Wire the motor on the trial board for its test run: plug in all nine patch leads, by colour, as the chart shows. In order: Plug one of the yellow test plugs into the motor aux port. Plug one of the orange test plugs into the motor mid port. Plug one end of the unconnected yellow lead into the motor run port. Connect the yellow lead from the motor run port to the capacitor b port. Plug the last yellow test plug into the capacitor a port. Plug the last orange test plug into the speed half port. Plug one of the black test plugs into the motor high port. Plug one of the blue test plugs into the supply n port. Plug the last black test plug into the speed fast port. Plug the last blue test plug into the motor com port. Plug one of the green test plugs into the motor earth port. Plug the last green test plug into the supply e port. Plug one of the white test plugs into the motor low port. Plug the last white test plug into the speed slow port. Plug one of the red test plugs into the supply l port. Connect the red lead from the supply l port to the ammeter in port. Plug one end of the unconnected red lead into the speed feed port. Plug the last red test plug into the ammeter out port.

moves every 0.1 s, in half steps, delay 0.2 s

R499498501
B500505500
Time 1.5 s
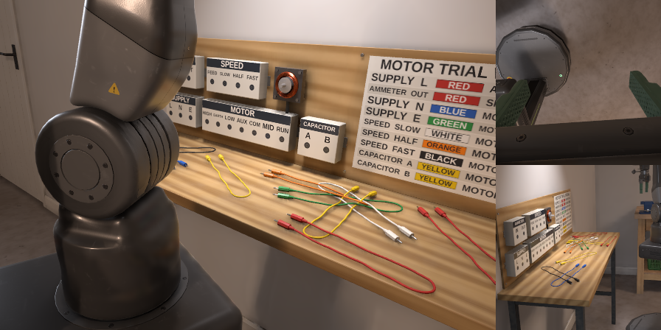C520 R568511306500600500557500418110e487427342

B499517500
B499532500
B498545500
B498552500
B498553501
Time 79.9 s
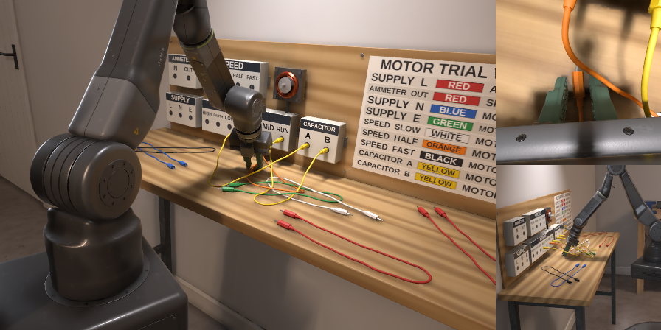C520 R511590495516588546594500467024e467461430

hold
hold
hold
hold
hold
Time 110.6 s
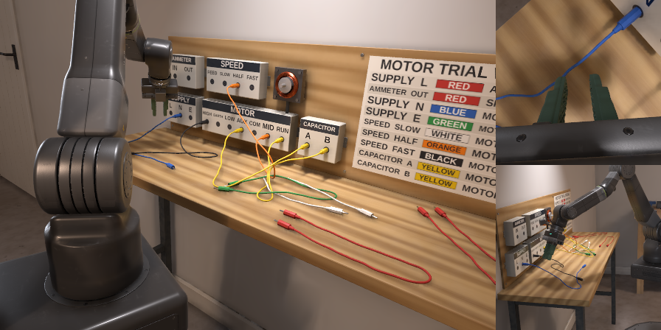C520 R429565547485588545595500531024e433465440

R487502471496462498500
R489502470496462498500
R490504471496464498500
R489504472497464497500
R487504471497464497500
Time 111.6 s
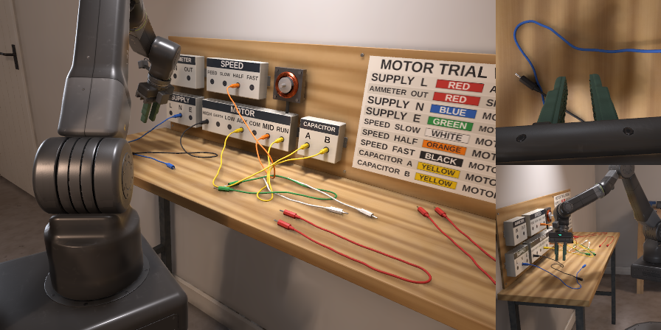C520 R423567532466592520552500585024e436464440

R489506472499464496500
R490506471499464496500
R490504471499464496500
R487504471499464496500
R487504471500464497500
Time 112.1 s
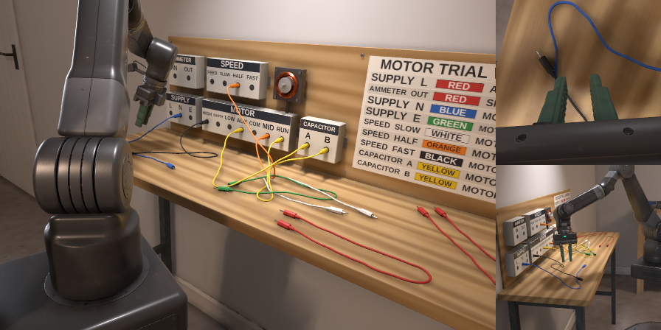C520 R419569524465593507520500598024e434465440

R489504472500464497500
R492504473500464494500
R493504477502470496500
R492502483500478497500
R498500491500488500500
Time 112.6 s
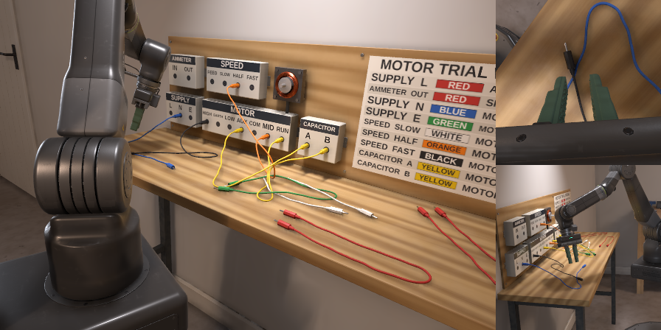C520 R416570517469595495485500599024e432465440

R500500497500496500500
hold
hold
R497510497498500510497
R495524494495498518500
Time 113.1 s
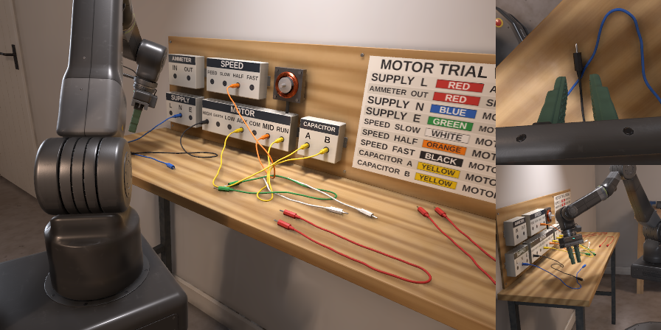C520 R415571515470595492474500597024e431465440

R493536493494498524500
R489542491493498528500
R488548489493498528500
R488550492496498522500
R486544491498500513500
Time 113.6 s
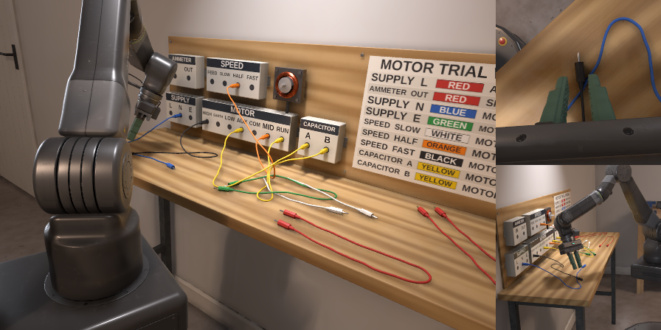C520 R414579514455588487473500596021e434470447

R486536494498500504500
R490520495
hold
R499502496500500500479
hold
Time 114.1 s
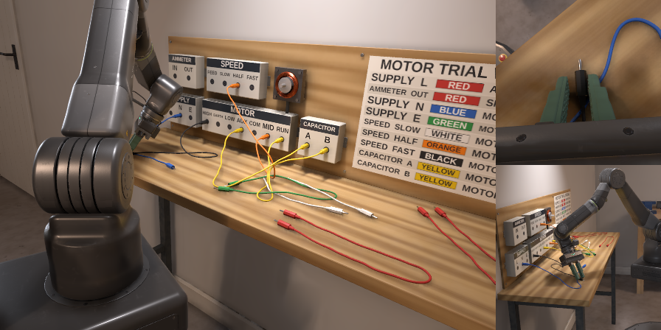C520 R411589512446582484472500596021e435476453

hold
hold
hold
R499502496
hold
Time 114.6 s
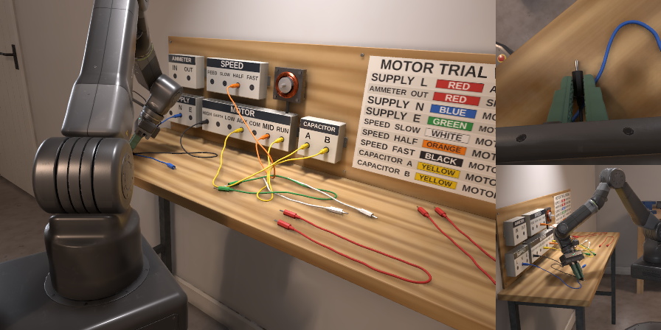C520 R410589512445582485472500596011e435476453

hold
R499472496
R499440496
R500418497500502500500
R503412500500508500500
R508418500500520500500
R513430502500530500500
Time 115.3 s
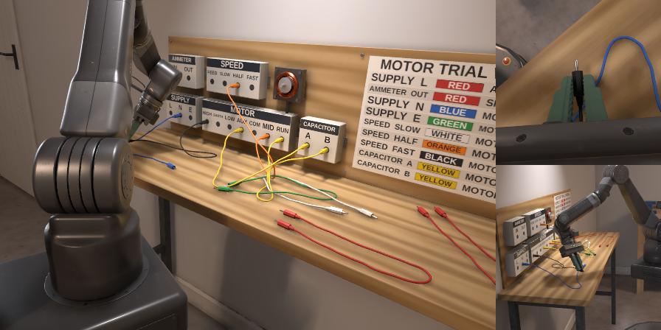C520 R410576512445582485474500596011e436471448

R517442504500536500500
R521452503500538500500
R527458503500538500500
R531462505500536500500
R535466503500536500500
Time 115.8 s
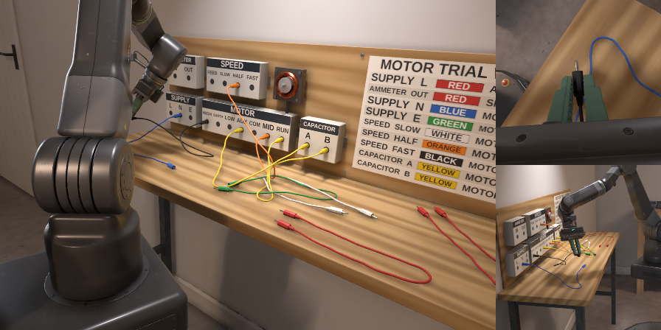C520 R415559513443582502504500600012e439461435

R538468504500538500500
R542472502500538500500
R547474504500538500500
R549476504500538500500
R551480503500538500500
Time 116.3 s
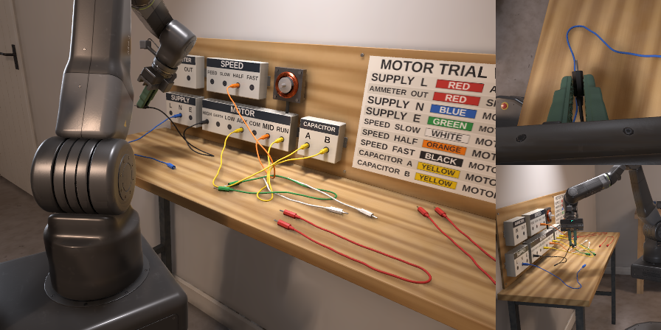C520 R425551515448582522539501592012e442455423

R552480502501538499500
R554480500501538499500
R554480500500538500500
R554482503500536500500
R554480503500538500500
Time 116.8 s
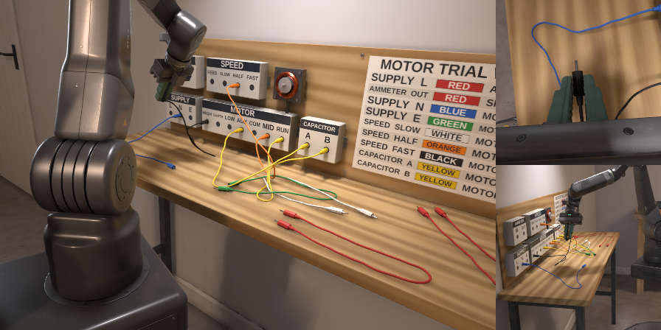C520 R440545516459582540570500571012e445451414

R557480500500538500500
R555480499501538499500
R555480499501538499500
R555480499500538500500
R557480500500538500500
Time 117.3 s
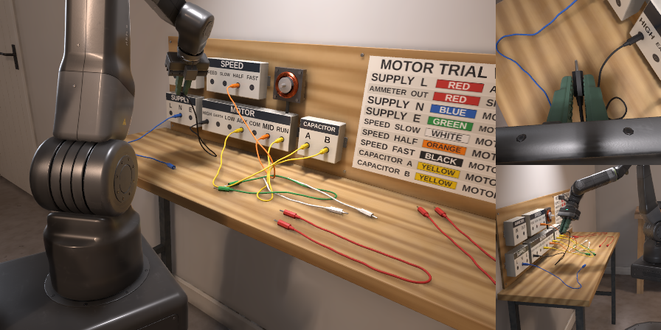C520 R455540517476582552591500542012e446449408

R555482502500538500500
R555480499499538499500
R555480499500538497500
R557480498501538499500
R555480496500538500500
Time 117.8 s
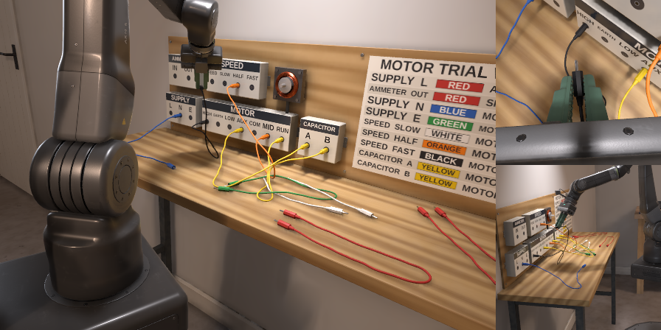C520 R470535517496582556600500507012e446448404

R557480498500538500500
R557480498501538499500
R555480496501538499500
R554480495500538500500
R555484496500538500500
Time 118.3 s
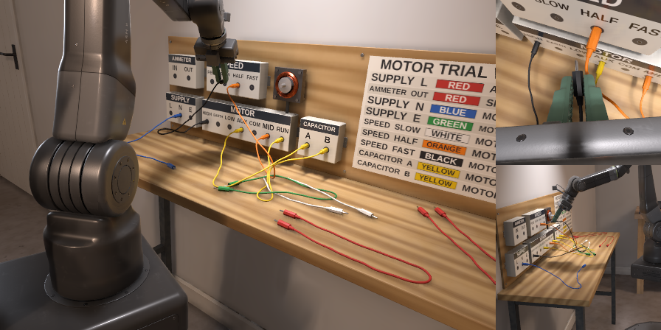C520 R486530517516582555596500471012e447448404

R554494497501536499500
R548508497501532499500
R533530498500522500500
R517546498500512500500
R506532497
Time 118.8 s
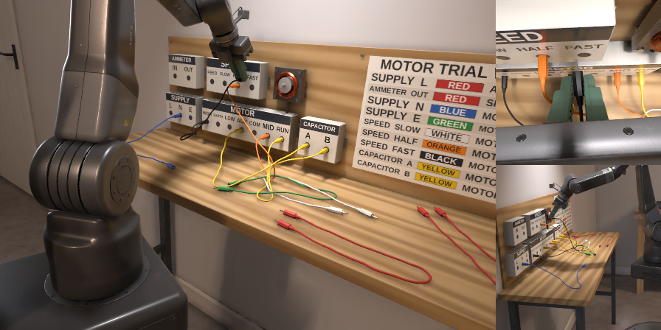C520 R500529517533582547581501442012e448449408

R500510497
hold
R500498497
hold
hold
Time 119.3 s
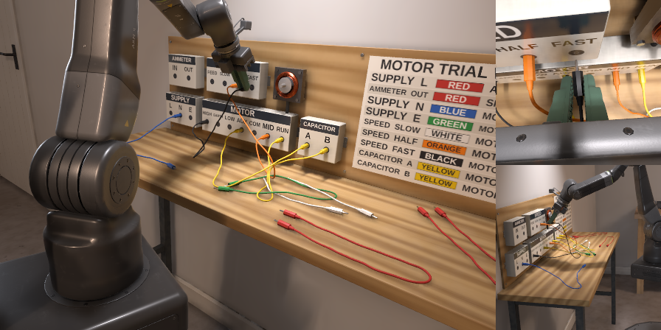C520 R501535517535582546579501439012e449450412

hold
hold
hold
hold
hold
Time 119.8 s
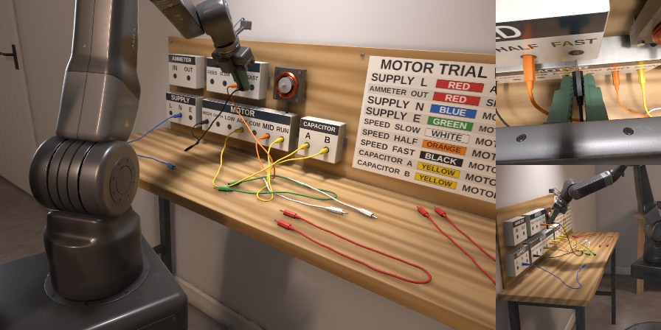C520 R501535517535582546579501439012e449450412

hold
hold
hold
R504496502503500497500
R508494506506500495500
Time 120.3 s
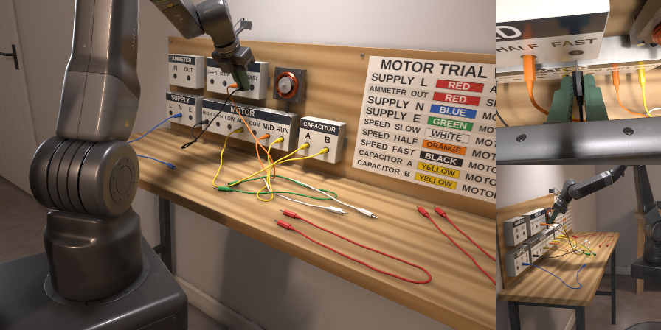C520 R501535517535582546579501439012e449450412

R508496509
R509498510
R512498513
R515496516501500499500
R516496518
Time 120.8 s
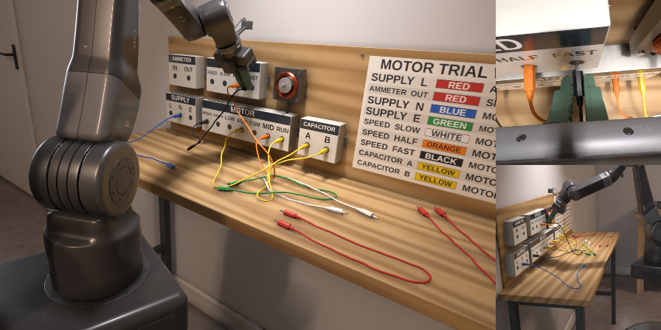C520 R503535519536580547579500439012e450451413

R515496519
R507498507
R500498497
R499498496
hold
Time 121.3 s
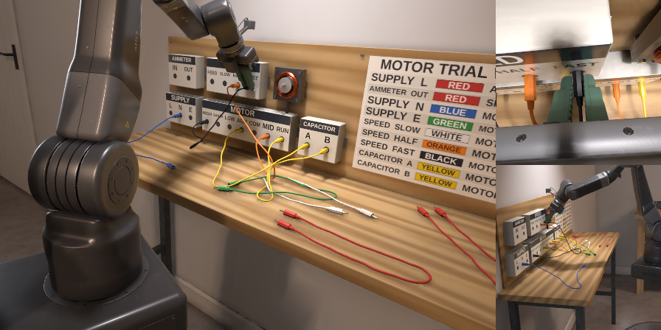C520 R505534521536580547579500439012e451452416

hold
R500498497500500500515
hold
hold
hold
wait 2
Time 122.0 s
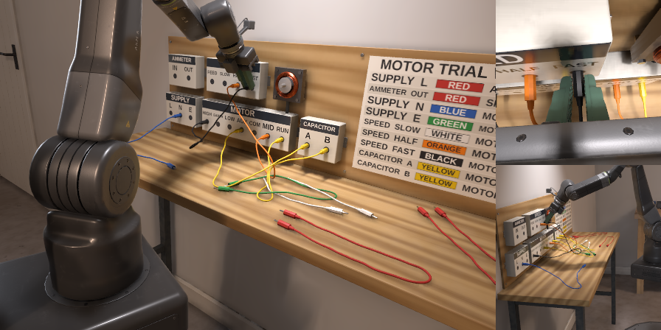C520 R505534521537580548579500439024e451451415

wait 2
R487476482500502500500
R472458469500506500497
R458470465499518501500
R452496470496530504500
R449510476494534505500
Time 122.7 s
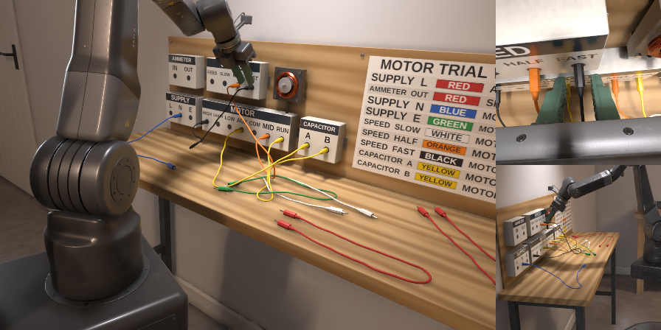C520 R502530518538580547578500437027e449450411

R450514480495534507500
R450518480495536507500
R452518479497536505500
R452516479497536505500
R450516480495536507500
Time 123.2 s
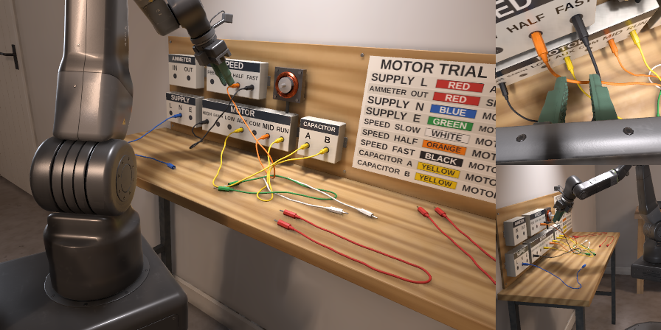C520 R488532512546583530555500416024e444449411

R449518482497536508500
R450518480498534507500
R452518479498534507500
R452520479498536507500
R453522480498536507500
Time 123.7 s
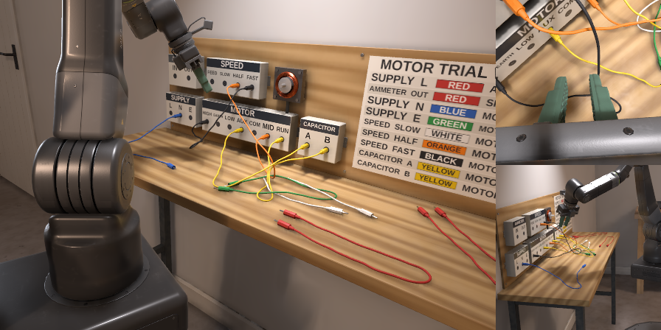C520 R474537507548587512523500403024e439451415

R457526482501536507500
R460530482501536507500
R463532482501534507500
R466534482501534507500
R470538481501536507500
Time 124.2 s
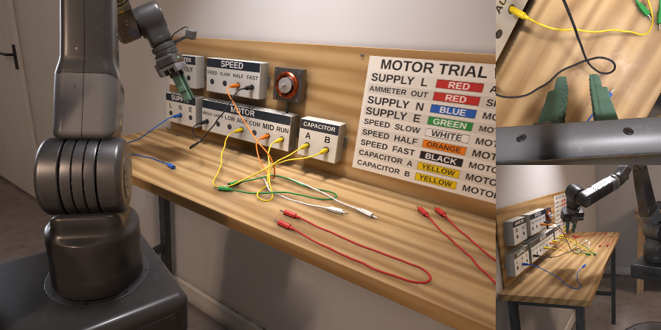C520 R461544502544590495489500401024e435454421

R473540481502536509500
R474544483502536509500
R477548483503536506500
R480550483503534506500
R481550485504534507500
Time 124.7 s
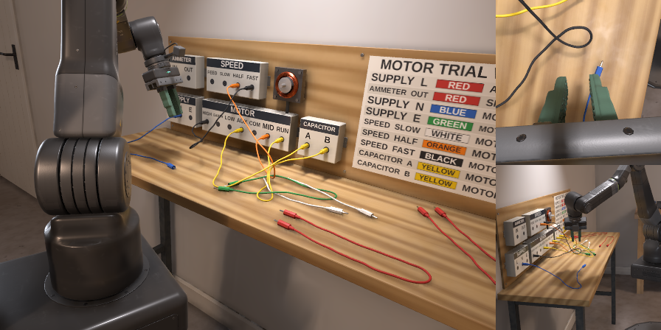C520 R453555498534593483456500410024e433457426

R484548485505534506500
R485542486504530504500
R488532489503522503500
R495516494503512503500
hold
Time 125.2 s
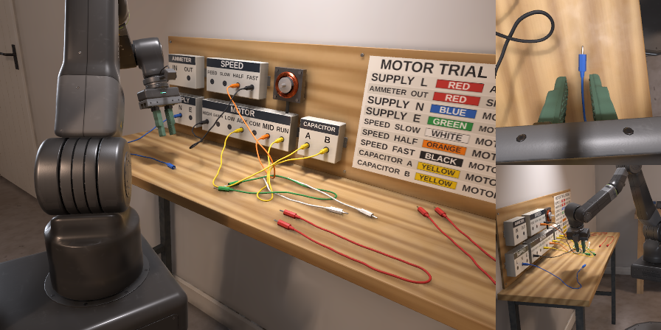C520 R447569494523595477430500429024e432460432

hold
hold
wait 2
R503512497493500493500
R506526495488500487500
R506536492481502482500
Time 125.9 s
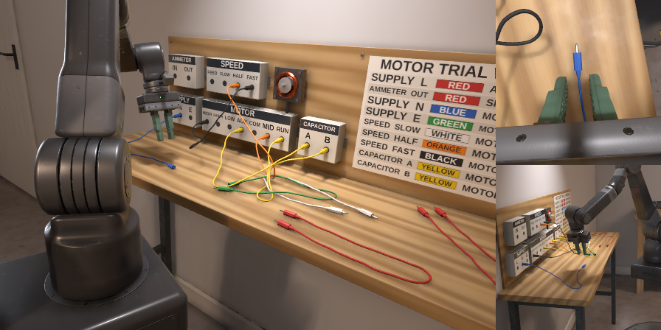C520 R447571493521595476426500433024e432460433

R509540489477502480500
R511548488478502482500
R513550488484500485500
R514546485492500491500
R509538486
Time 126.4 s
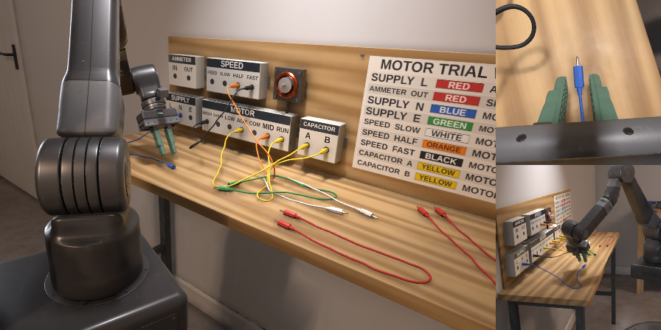C520 R449583491536584459425500434024e427470445

R506520492500500500500
hold
hold
R500500497500500500477
hold
hold
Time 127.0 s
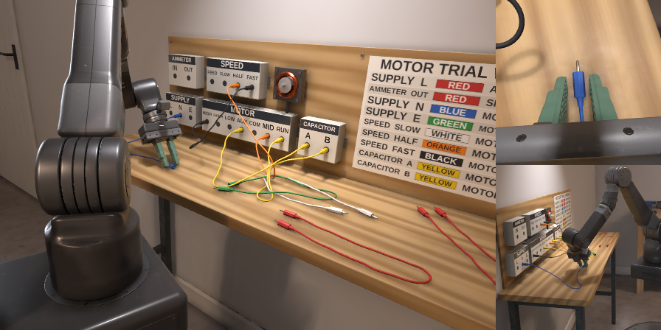C520 R451589489538582457425500434024e426475450

hold
hold
hold
hold
hold
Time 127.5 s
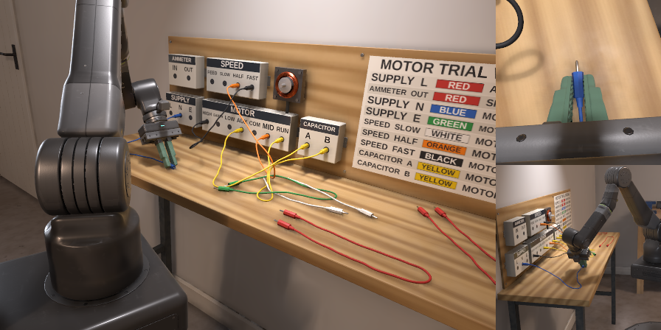C520 R451590489538582457425500434011e426475451

R501468499
R501436499
R500416497
R501410499500496500500
R505408503500482500500
R510408505499470499500
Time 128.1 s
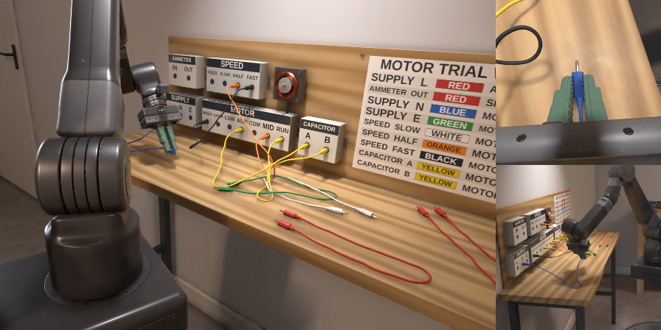C520 R451576489538582458426500433011e428469445

R511410503499464499500
R512412505500462500500
R515414505500462500500
R518418505500462500500
R524426506500462500500
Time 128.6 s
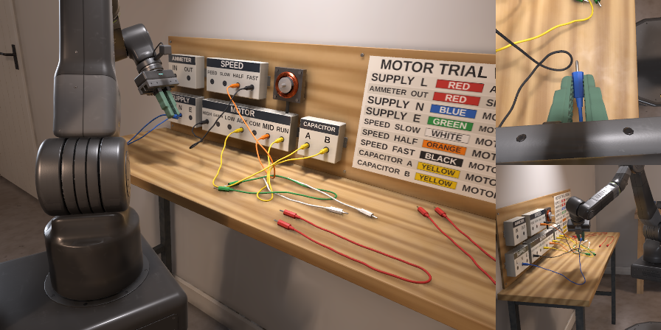C520 R454551491549582471449500414011e429458429

R529436506501464499500
R539448505501464499500
R549458504500462500500
R562470503500462500500
R571482504501462499500
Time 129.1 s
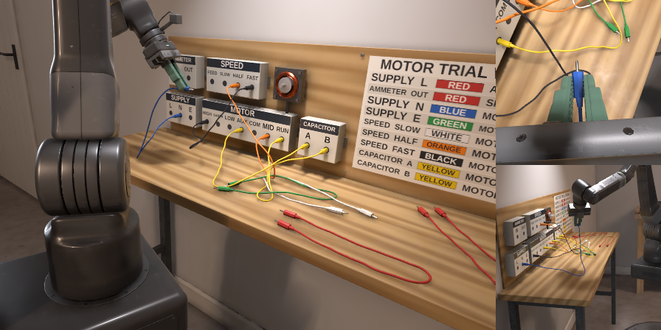C520 R462533493556582490483500402011e433451415

R576494504501462499500
R578506506500462500500
R572518511500462500500
R566526516501462499500
R557536522501462499500
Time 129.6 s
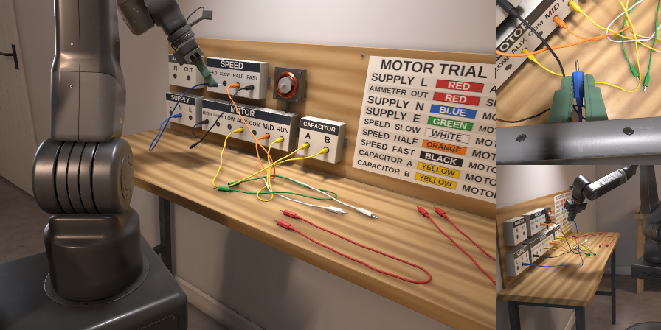C520 R482531495556582511519500402011e440448405

R549544528500462500500
R542556532500462500500
R538564536503462500500
R533568537503462500500
R532570539500462500500
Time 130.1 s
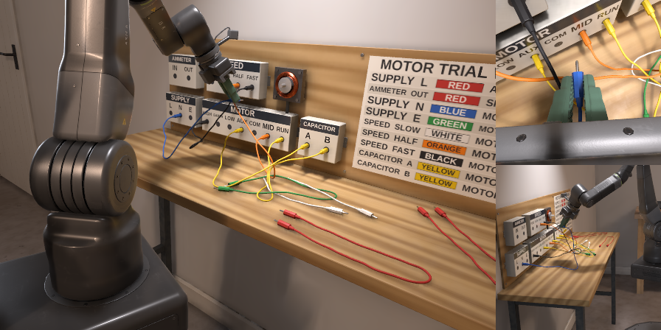C520 R496544502549582530553499415011e445449408

R529574538500464500500
R526578535501468501500
R520572525501480501500
R513560515500492500500
R504536504500496500500
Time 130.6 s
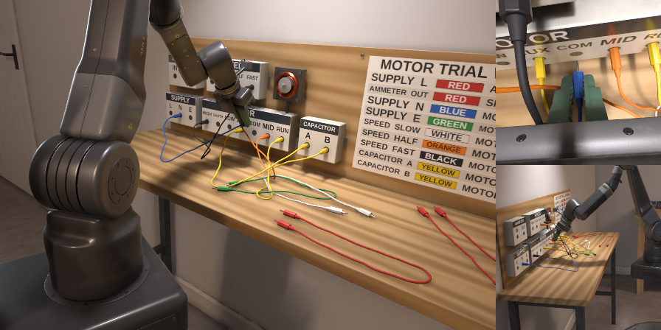C520 R504563513536582545578500437011e453455422

hold
hold
hold
hold
R501500499
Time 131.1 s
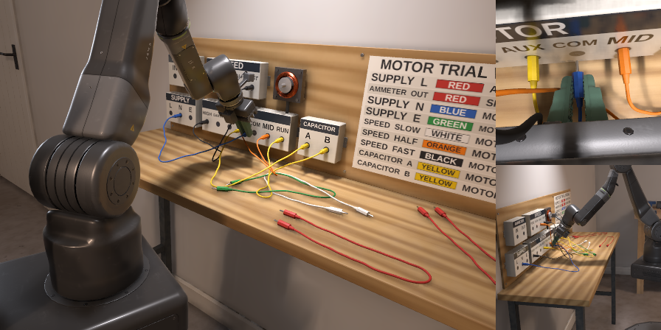C520 R505570514535582546579500439011e456458428

hold
hold
hold
hold
hold
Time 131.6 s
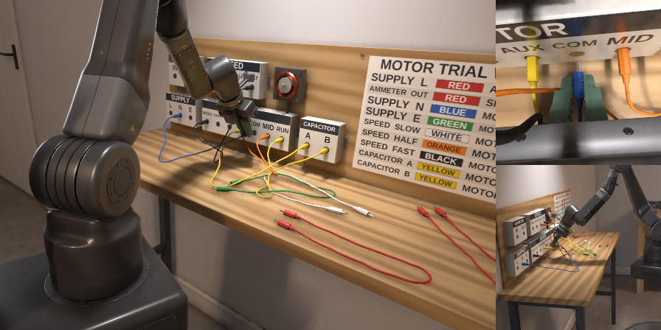C520 R505570514535582546579500439011e456458428

hold
hold
hold
R504500502
R507502505497500500500
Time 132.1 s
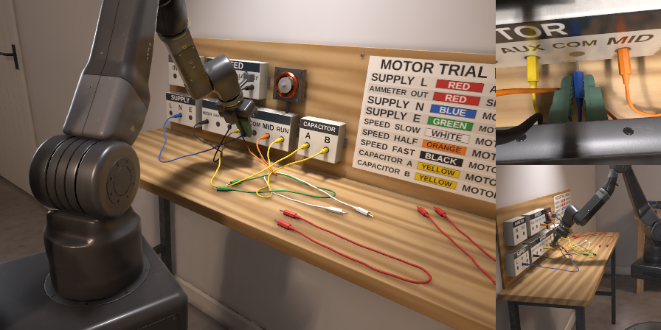C520 R505570514535582546579500439011e456458429

R509502508
R511500512
R513498512
R516498518
R517500519
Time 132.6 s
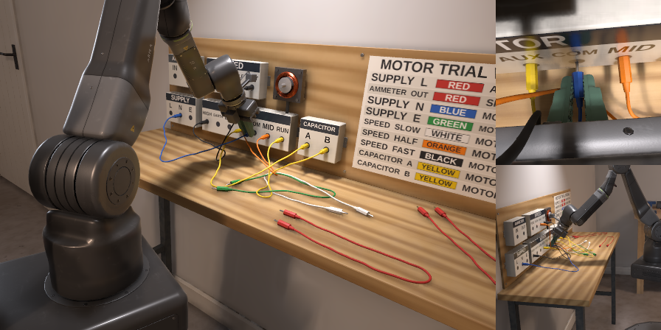C520 R507570516534583545579500439011e457459430

R516500518
R509500508
R499500496
R497500494
hold
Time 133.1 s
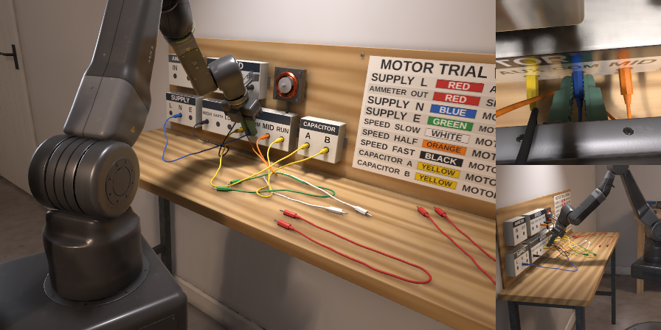C520 R509570519534583544579500439011e458460432

hold
R499500496500500500516
hold
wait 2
R499498496
hold
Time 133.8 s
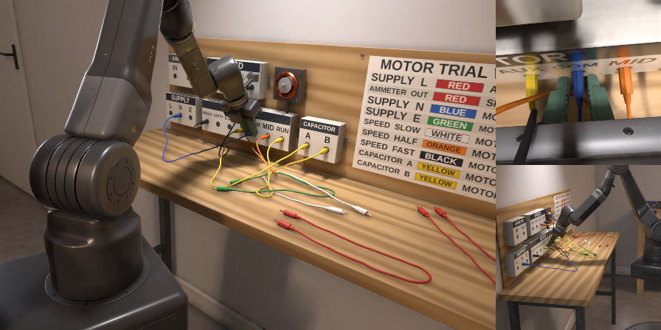C520 R508570518535582545580500439027e458460432

hold
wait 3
R489474485500498500503
R480448472499494501500
R478436469499482501500
R480442472496472501500
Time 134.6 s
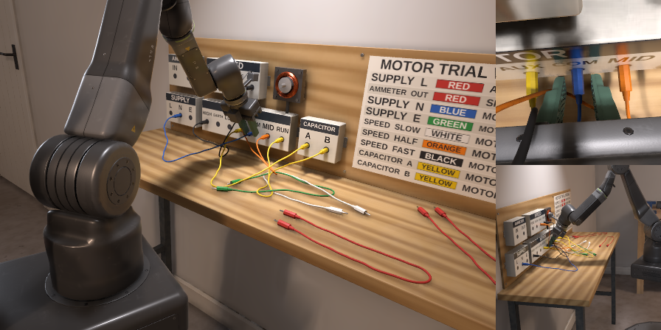C520 R508568517534583545580500440027e457459430

R484448476494466503500
R485452481494462503500
R485454481494462503500
R483454481494462503500
R484454479494462503500
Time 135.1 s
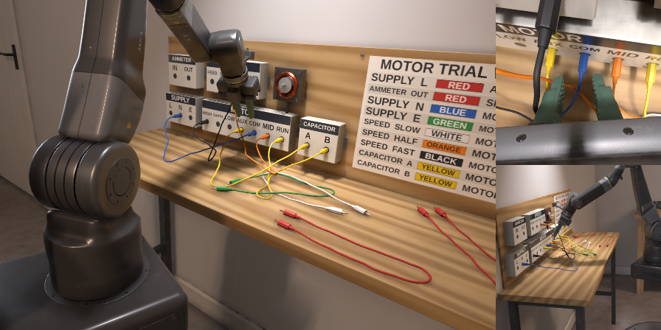C520 R502553510520585549593499463030e454451415

R487456479494462503500
R490458477494464500500
R490462474494464500500
R492464473494462500500
R493468471494462500500
